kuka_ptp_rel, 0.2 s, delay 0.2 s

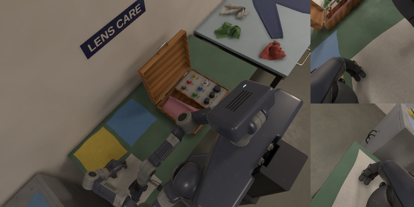R joints -47 60 -65 44 55 -48 -5, 260 380 15, 0 0 -100, 0 100 0, 58, tips 15 10 124, 24 83 125, 6 83 125, -10 40 66, -21 39 59. L joints 68 53 -67 63 83 -97 -100, 437 376 16, 0 0 -100, -1 100 0, 57, tips 15 -10 125, 23 -83 125, 7 -83 125, -10 -41 66, -21 -39 60. Torso joints 576. Base. Camera 40 315 1224, 39 -29 -87, -74 -66 -11

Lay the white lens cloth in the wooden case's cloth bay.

R: PTP_REL {A1 -0.05, A2 -0.01, A3 0.02, A4 -0.12, A5 0.05, A6 0.05, A7 -0.08}
R: GRIP(54.7)
R: SET_thumb({thumb_x 0.4, thumb_y 4.3, thumb_z 0.0})
R: SET_index({index_x 0.0, index_y -4.6, index_z 0.0})
R: SET_middle({middle_x 0.0, middle_y -4.3, middle_z -0.2})
L: PTP_REL {A1 -0.07, A2 0.00, A3 0.00, A4 -0.15, A5 0.00, A6 0.05, A7 -0.09}
L: GRIP(54.6)
L: SET_thumb({thumb_x 0.2, thumb_y -3.8, thumb_z 0.3})
L: SET_index({index_x 0.0, index_y 4.1, index_z 0.0})
L: SET_middle({middle_x -0.1, middle_y 3.5, middle_z 0.1})
